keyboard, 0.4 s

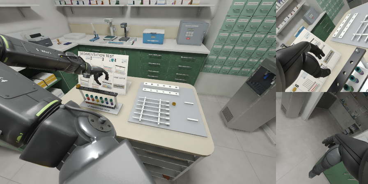R 495 286 -142, 1 100 0, 99 -1 13, 81, tips 13 -10 103, 18 89 104, 3 90 105, -11 90 102, -24 88 86. L -210 345 500, 9 99 13, -58 16 -80, 39, tips 13 -14 104, 19 -65 105, 5 -65 105, -8 -33 55, -18 -33 50. Base. Head 54 41. Camera 1402, 0 65 76, 100 0 0

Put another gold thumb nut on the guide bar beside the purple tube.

L> d94 f5 s5 i1 e4 l1
